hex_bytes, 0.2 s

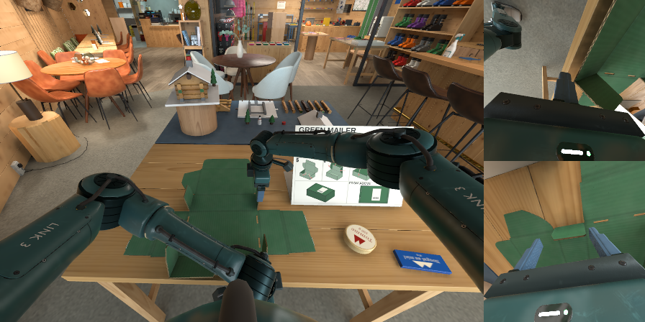R 62 504 471, 0 99 12, 1 12 -99, 90. L 59 553 174, 18 95 26, -7 -25 97, 0. Base. Head -1 39. Camera 589, 0 63 78, 100 0 0

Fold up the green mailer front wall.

7F48199A38008008002E785A87583D8077FC81AFF4800800800800800
